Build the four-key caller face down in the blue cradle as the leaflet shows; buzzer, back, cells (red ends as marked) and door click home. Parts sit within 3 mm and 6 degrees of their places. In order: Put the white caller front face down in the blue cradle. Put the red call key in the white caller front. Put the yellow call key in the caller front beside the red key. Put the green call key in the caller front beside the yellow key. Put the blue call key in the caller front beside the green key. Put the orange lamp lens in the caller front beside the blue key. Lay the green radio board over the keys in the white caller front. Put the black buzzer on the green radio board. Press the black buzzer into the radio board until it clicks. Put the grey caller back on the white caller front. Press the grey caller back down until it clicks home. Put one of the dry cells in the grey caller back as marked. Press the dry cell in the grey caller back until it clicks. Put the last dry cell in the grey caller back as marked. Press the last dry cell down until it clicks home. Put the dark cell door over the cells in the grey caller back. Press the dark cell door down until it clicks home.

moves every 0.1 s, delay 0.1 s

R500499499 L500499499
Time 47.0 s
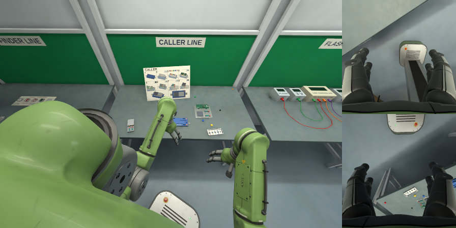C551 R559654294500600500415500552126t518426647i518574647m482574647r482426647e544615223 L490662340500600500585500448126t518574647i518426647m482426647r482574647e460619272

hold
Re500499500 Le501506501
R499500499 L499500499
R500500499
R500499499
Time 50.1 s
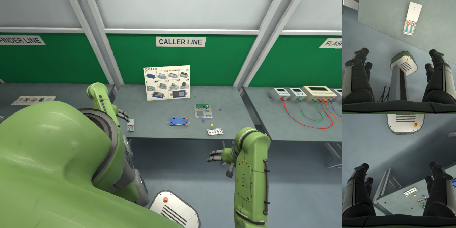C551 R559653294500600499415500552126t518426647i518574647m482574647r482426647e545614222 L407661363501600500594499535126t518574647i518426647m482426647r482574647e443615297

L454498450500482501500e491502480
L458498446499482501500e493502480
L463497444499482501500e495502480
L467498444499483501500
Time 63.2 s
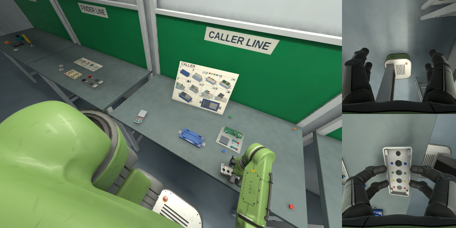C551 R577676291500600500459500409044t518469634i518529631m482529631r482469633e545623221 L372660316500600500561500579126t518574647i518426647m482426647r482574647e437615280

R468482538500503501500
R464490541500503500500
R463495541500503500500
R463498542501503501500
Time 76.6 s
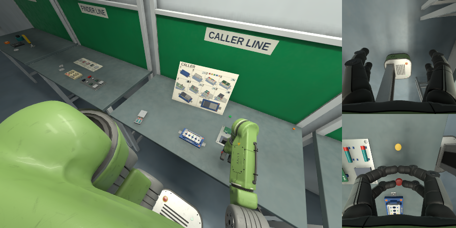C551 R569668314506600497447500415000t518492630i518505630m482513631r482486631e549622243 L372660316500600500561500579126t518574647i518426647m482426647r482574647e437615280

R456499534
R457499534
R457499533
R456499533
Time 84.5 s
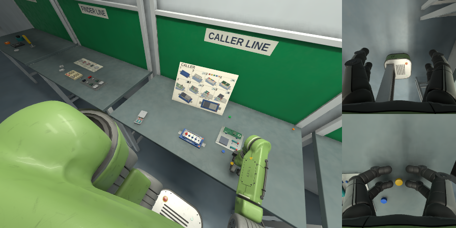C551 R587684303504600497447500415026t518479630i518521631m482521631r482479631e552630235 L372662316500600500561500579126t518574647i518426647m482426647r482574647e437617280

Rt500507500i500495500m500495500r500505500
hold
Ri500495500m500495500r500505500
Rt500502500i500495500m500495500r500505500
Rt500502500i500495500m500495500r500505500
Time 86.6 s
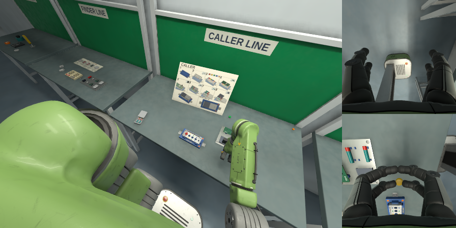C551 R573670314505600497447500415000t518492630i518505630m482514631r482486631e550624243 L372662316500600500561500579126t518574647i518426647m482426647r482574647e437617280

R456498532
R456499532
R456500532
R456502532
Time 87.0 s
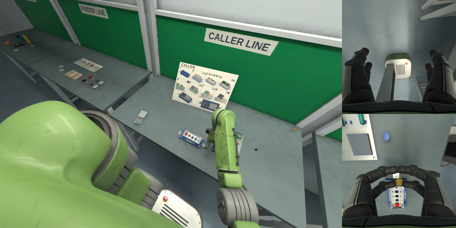C551 R552669329505600497447500415000t518492630i518505630m482514631r482486631e546622254 L372662316500600500561500579126t518574647i518426647m482426647r482574647e437617280

R457504532
R460507529
R466510524501500500500
R476512517
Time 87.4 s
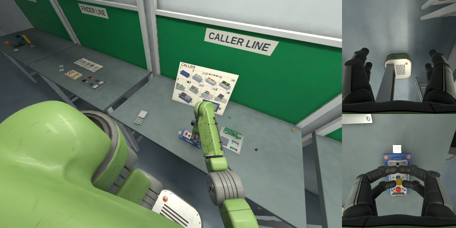C551 R536671341505600496447500415000t518492630i518505630m482514631r482486631e540619266 L372662316500600500561500579126t518574647i518426647m482426647r482574647e437617280

R487513509
R496511503
hold
R501501499
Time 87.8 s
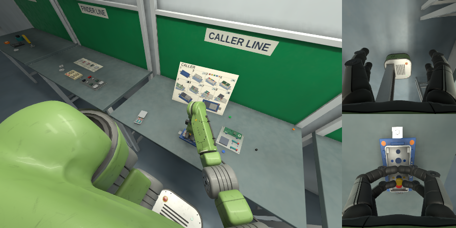C551 R529676346505600497447500415000t518492630i518505630m482514631r482486631e536618271 L372662316500600500561500579126t518574647i518426647m482426647r482574647e438617280

hold
hold
hold
R501501499
R501503499
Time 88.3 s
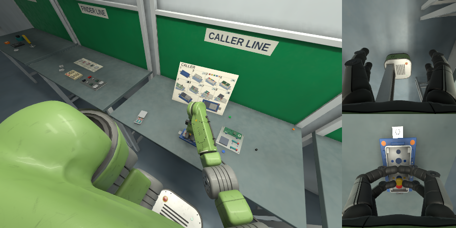C551 R529676346505600497447500415000t518492630i518505630m482514631r482486631e536618271 L372662316500600500561500579126t518574647i518426647m482426647r482574647e438617280

R500504499
R500505499
R500504499
R501503498
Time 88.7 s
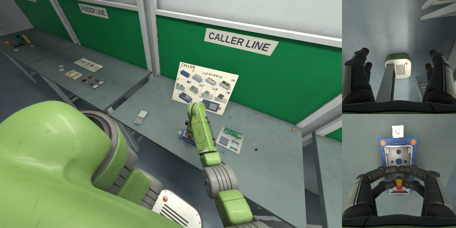C551 R529678346505600497447500415000t518492630i518505630m482514631r482486631e536619271 L372662316500600500561500579126t518574647i518426647m482426647r482574647e437617280

hold
hold
R500500499t500501500i500498499m500496498
Rt500498500i500503500m500498499r500502499
Rt500494500i500508500m500500499r500500499
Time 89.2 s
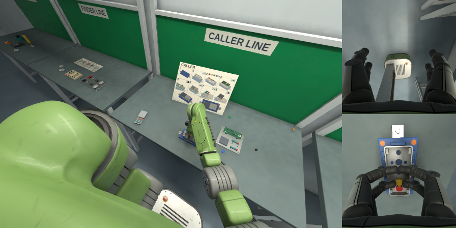C551 R529679346505600497447501415000t518492630i518505630m482514631r482486631e536619271 L372662316500600500561500579126t518574647i518426647m482426647r482574647e437617280

Rt500494500i500509500m500501499r500499499
Rm500501500
Ri500504500m500501500
R500496499
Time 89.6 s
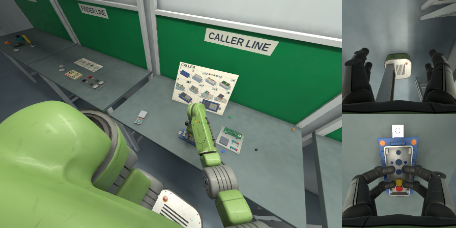C551 R529679346505600497447500415012t518486630i518514630m482514630r482486630e536619271 L372662316500600500561500579126t518574647i518426647m482426647r482574647e437617280

R500491498m500502501
R501485499
R501481499m500500501
R500480499
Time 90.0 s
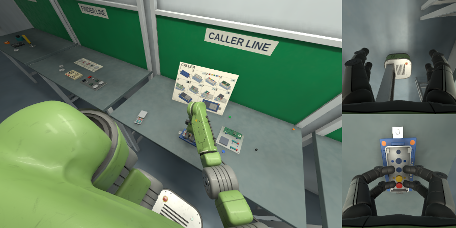C551 R529675346505600497447501415014t518485630i518515630m482516631r482485630e536618271 L372662316500600500561500579126t518574647i518426647m482426647r482574647e437617280

R500483498
R500489499
R501494499m500500499
hold
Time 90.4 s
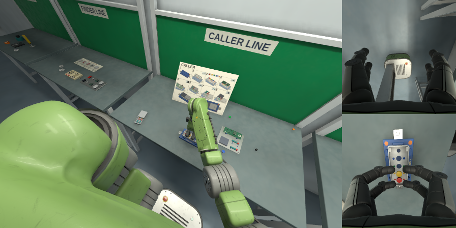C551 R529669346505600497447501415014t518485630i518515630m482515631r482485630e536616271 L372662316500600500561500579126t518574647i518426647m482426647r482574647e437617280

R500499499500501501500
hold
R500499499500500500500
B502498502
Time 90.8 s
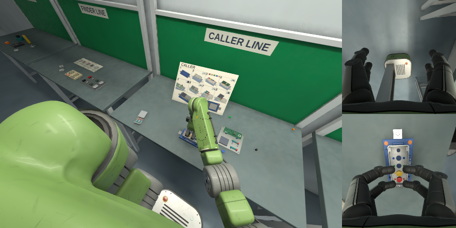C551 R529669346504600497446500416014t518485630i518515630m482515630r482485630e536616272 L372662316500600500561500579126t518574647i518426647m482426647r482574647e437617280

B507491508
B515481518
B524471528
B532463536
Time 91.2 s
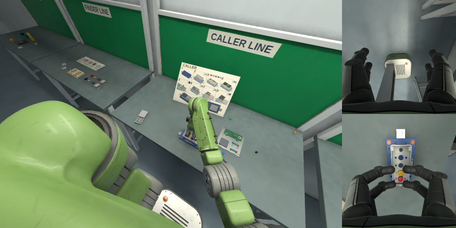C551 R531669346505600497447500415014t518485630i518515630m482515630r482485630e539616272 L373662316501600500561500579126t518574647i518426647m482426647r482574647e440617280

B538457542
B542452546
B543450548
R499500500 B543450549
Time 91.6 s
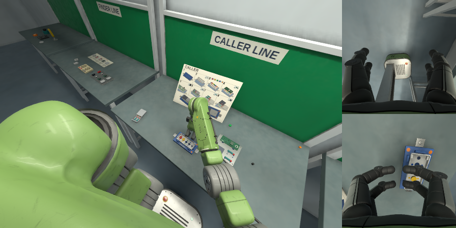C551 R529669346505600497447500415014t518485630i518515630m482515630r482485630e534616271 L372661316500600500561500579126t518574647i518426647m482426647r482574647e435617281

B542453548
B539457544
B533462537
B526469530
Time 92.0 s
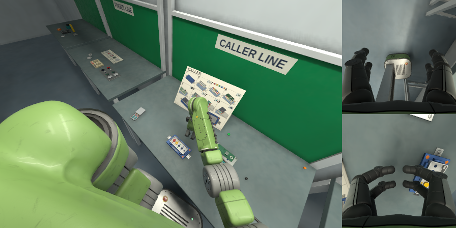C551 R529669346505600497447500415014t518485630i518515630m482515630r482485630e536616272 L371661316500600500561500579126t518574647i518426647m482426647r482574647e436617280

B518478521
B510488512
hold
hold
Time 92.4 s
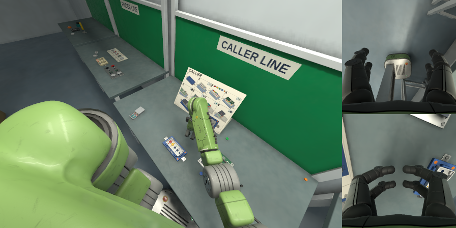C551 R528669346504600497447500415014t518485630i518515630m482515630r482485630e534616271 L371661316500600500561500579126t518574647i518426647m482426647r482574647e435617280

hold
hold
hold
hold
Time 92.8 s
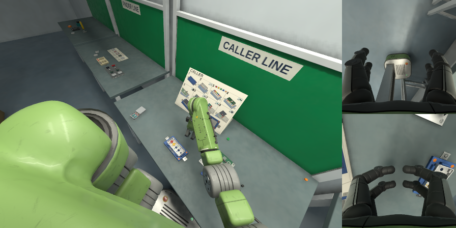C551 R530669346505600497447500415014t518485630i518515630m482515630r482485630e537616272 L372662316500600500561500579126t518574647i518426647m482426647r482574647e438617280

hold
hold
hold
hold
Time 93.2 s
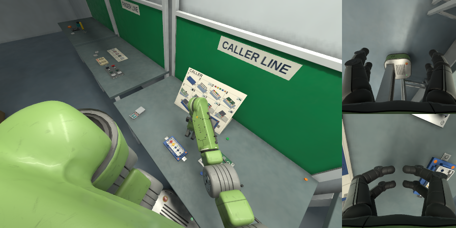C551 R529669346505600497447500415014t518485630i518515630m482515630r482485630e536616272 L372662316500600500561500579126t518574647i518426647m482426647r482574647e437617280

R508499497500501500500t500497500i500503500m500503500r500497500
R518499495500502500500t500494500i500506500m500506500r500494500
R530499492500504500500
R539500490500506500500
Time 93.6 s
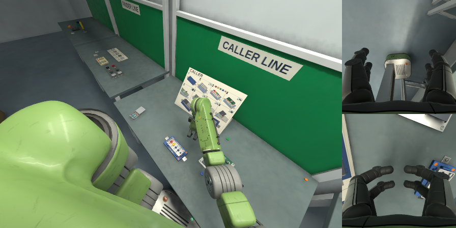C551 R534669345505600497445500416022t518481630i518519630m482519630r482482630e538616271 L372662316500600500561500579126t518574647i518426647m482426647r482574647e438617280

R546499489500508500500
R550499489500508500500
R551499489500508500500
R551500491500508500500
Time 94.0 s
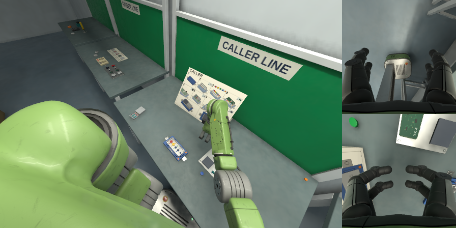C551 R550669342504600497437500422026t518479630i518521630m482521630r482479630e545618267 L372662316500600500561500579126t518574647i518426647m482426647r482574647e437617280

R552499493500508500500
R552499495500508499500
R552500498500508499500
R549502500500507499500
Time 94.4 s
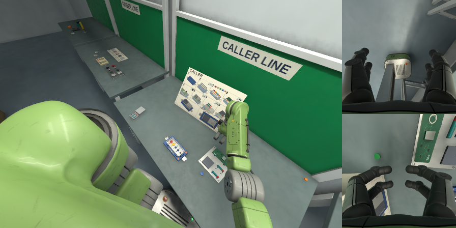C551 R574669339503600496428500431026t518479630i518521630m482521630r482479630e554618266 L372662316500600500561500579126t518574647i518426647m482426647r482574647e437617280

R542506501500506500500
R532511501501506500500
R518513500
R507512499
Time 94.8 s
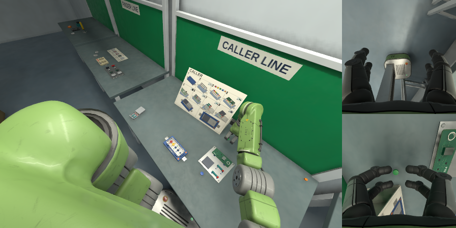C551 R590672339502600496422499438026t518479630i518521630m482521630r482479630e562616269 L372662316500600500561500579126t518574647i518426647m482426647r482574647e437617280

R502506499
hold
R500499499
hold
R500501499500501500500
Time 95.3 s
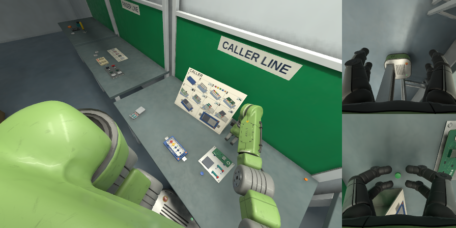C551 R591675340503600496422500438026t518479630i518521630m482521630r482479630e563617269 L372662316500600500561500579126t518574647i518426647m482426647r482574647e437617280

R501505500
R501511502
R500515502
R500514501
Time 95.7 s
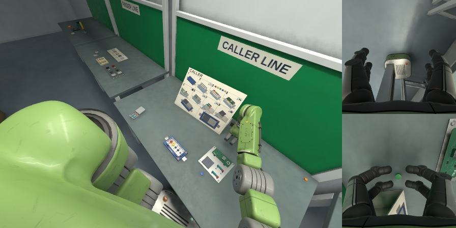C551 R591677340503600496421500438026t518479630i518521630m482521630r482479630e563618270 L372662316500600500561500579126t518574647i518426647m482426647r482574647e437617280

R500512499
R500509499
R501506499
R500503499
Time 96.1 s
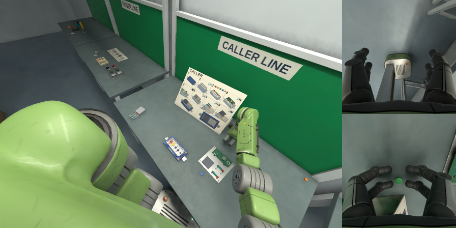C551 R591683341503600496421500438026t518479630i518521630m482521630r482479630e563619270 L372662316500600500561500579126t518574647i518426647m482426647r482574647e437617280

hold
hold
hold
Rt500506500i500495500m500495500r500505500
hold
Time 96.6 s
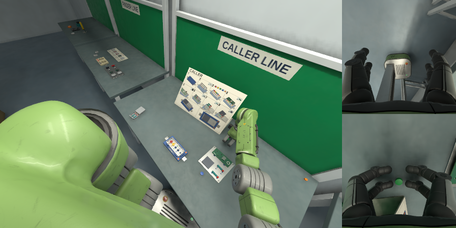C551 R591684341503600496421500438025t518479630i518521630m482521630r482479630e563619270 L372662316500600500561500579126t518574647i518426647m482426647r482574647e437617280

Ri500495500m500495500
Rt500502500i500495500m500495500r500505500
Rt500502500i500495500m500495500r500505500
Rt500502500i500495500m500495500
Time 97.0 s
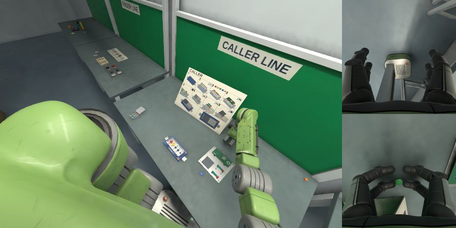C551 R591684341503600496421500438013t518485630i518514630m482514630r482485630e563619270 L372662316500600500561500579126t518574647i518426647m482426647r482574647e437617280

Rt500503500i500495500m500499500r500499500
Rt500503500i500495500m500500499r500500499
Rt500504500i500495500
R501500499t500504500i500495500
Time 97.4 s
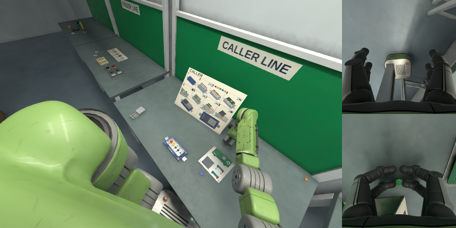C551 R591684341503600496421500438004t518489630i518508631m482514631r482485631e563619270 L372662316500600500561500579126t518574647i518426647m482426647r482574647e437617280

Rt500504500
Rt500504500
Rt500504500
Rt500500499i500497498m500498499r500502499
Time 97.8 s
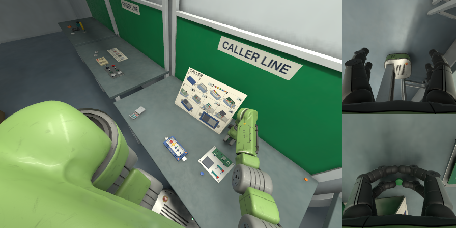C551 R591684341503600496421500438000t518492631i518506631m482514630r482486630e563619270 L372662316500600500561500579126t518574647i518426647m482426647r482574647e437617280

R500494499t500500498i500496497m500497499r500503499
R499485498t500501498i500495497m500496499r500504499
R492476497
R479470494
R464471492
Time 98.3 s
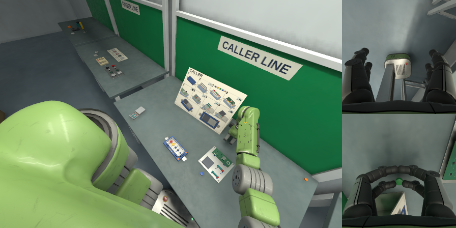C551 R590679340503600496421500438000t518492630i518505630m482514631r482486631e562618270 L372662316500600500561500579126t518574647i518426647m482426647r482574647e437617280

R452478490
R445488489499500500500
R444494488
R444498488t500501499
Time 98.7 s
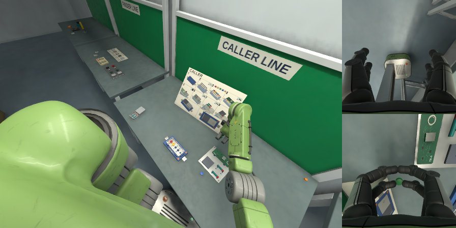C551 R572669337504600497421501438000t518492630i518505630m482514631r482486631e554620265 L372662316500600500561500579126t518574647i518426647m482426647r482574647e437617280

R444499488
R444500488
R444500488
R443500489
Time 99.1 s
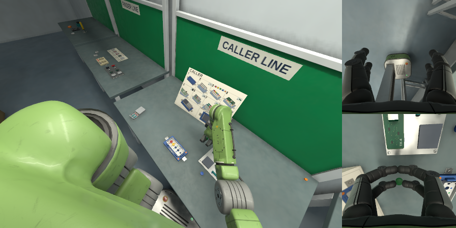C551 R549669333504600496421501438000t518492630i518504630m482514631r482486631e545623260 L372662316500600500561500579126t518574647i518426647m482426647r482574647e437617280

R444500489
R444501488i500497498
R445503488
R449506489
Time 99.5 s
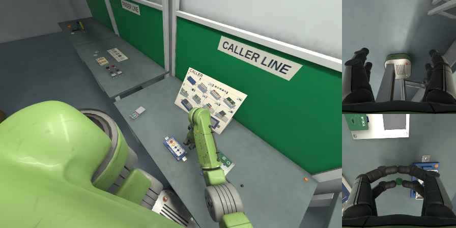C551 R525669329504600496421501438000t518492630i518504630m482514631r482486631e536624257 L372662316500600500561500579126t518574647i518426647m482426647r482574647e437617280

R456510490
R468513493
R482514496i500498498
R493511498
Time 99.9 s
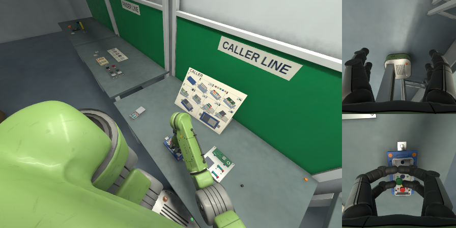C551 R507673325504600496421501438000t518492630i518504630m482514631r482486631e530626256 L372662316500600500561500579126t518574647i518426647m482426647r482574647e438617280

Rt500501499i500498499
hold
hold
hold
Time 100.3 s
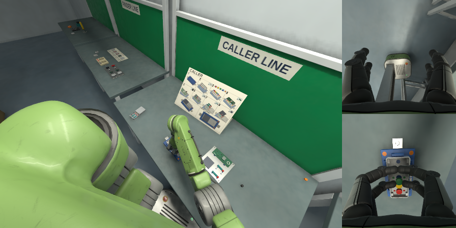C551 R505676325504600496421500438000t518492630i518505630m482514631r482486631e529628256 L372662316500600500561500579126t518574647i518426647m482426647r482574647e438617280

R501501499
R501503499
R501505499
R500505499
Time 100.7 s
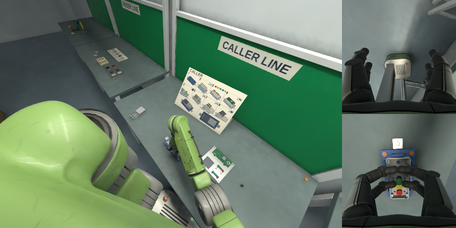C551 R505677325504600496421500438000t518491630i518505630m482514631r482486631e529628256 L372662316500600500561500579126t518574647i518426647m482426647r482574647e438617280

R500504499
R500502499
R501501499500500500500
hold
hold
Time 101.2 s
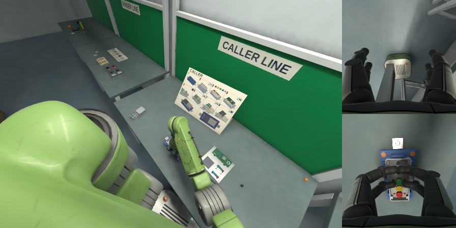C551 R505679325504600496421500438000t518491630i518505630m482514631r482486631e529629256 L372662316500600500561500579126t518574647i518426647m482426647r482574647e438617280

hold
R500500499i500499499r500503498
Rt500497500i500504500m500499499r500502499
Rt500494501i500509501m500501500r500500499
Rt500493501i500510501r500499500
hold
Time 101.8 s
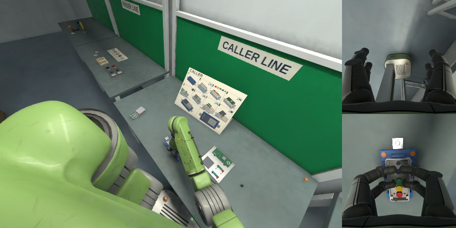C551 R505679325504600496421500438007t518487630i518510631m482514630r482486630e529629256 L372662316500600500561500579126t518574647i518426647m482426647r482574647e438617280

Rt500498500i500504500m500502500
R500497499t500501500i500501499
R500491499t500501500
R500484499
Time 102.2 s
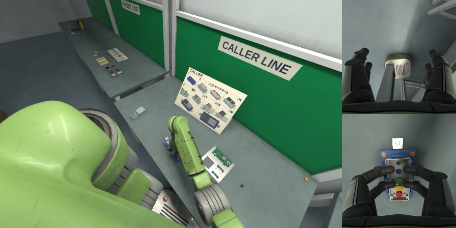C551 R505679325504600496421500438015t518484631i518515631m482515630r482485631e529628256 L372662316500600500561500579126t518574647i518426647m482426647r482574647e438617280

R501480499m500499500
R501481499m500499500
R501484498
R500489499
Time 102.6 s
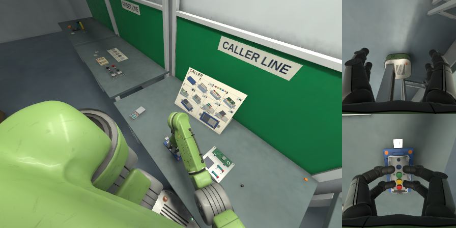C551 R505671325504600496421500438014t518485631i518515630m482515630r482485631e529626257 L372662316500600500561500579126t518574647i518426647m482426647r482574647e438617280

R500494499
hold
hold
hold
R505499493501497501500t500494500i500506500m500506500r500494500
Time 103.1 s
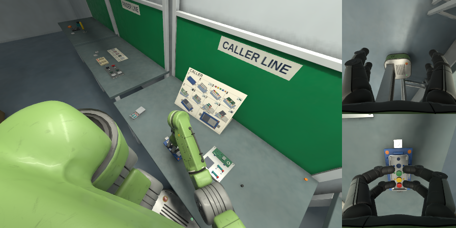C551 R505669325504600496421500438014t518485631i518515630m482515630r482485631e529624257 L372662316500600500561500579126t518574647i518426647m482426647r482574647e438617280

R511499486501493501500
R520500477502487502500
R527500470503482503500
R532501463504477504500
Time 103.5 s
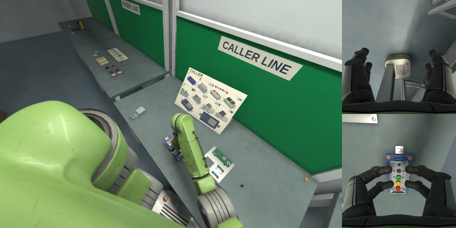C551 R508669321503600497426500433024t518480631i518520630m482519630r482480631e532626250 L372662316500600500561500579126t518574647i518426647m482426647r482574647e438617280

R535501460504475505500
R535503459503475505500
R533504461502476505500
R528507467501479504500e510498462
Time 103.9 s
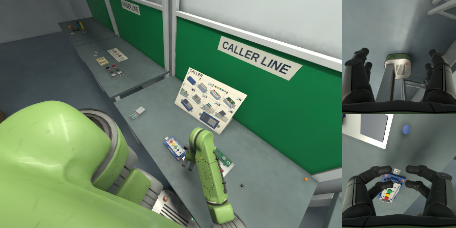C551 R521669307496600503451501413026t518479631i518521630m482521630r482479631e541630231 L372661316500600500561500579126t518574647i518426647m482426647r482574647e437617280

R523510475501483503500
R515512484500489502500
R508511491500494501500
R503506496
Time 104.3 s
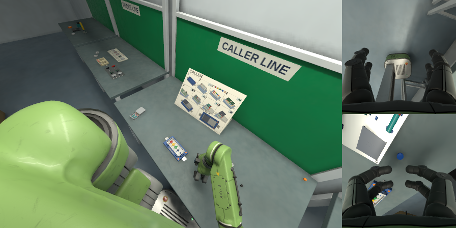C551 R532674294488599503478500402026t518479631i518521630m482521630r482479631e543631218 L372663316500600500561500579126t518574647i518426647m482426647r482574647e437617281

R501502499500499500500
hold
hold
R501506499
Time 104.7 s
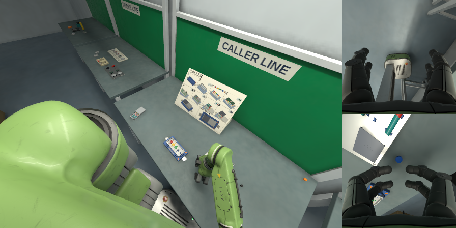C551 R533676293488599503480500402026t518479631i518521630m482521630r482479631e544632217 L372662316500600500561500579126t518574647i518426647m482426647r482574647e437617280

R502512498
R502515498
R501515499
R501513500
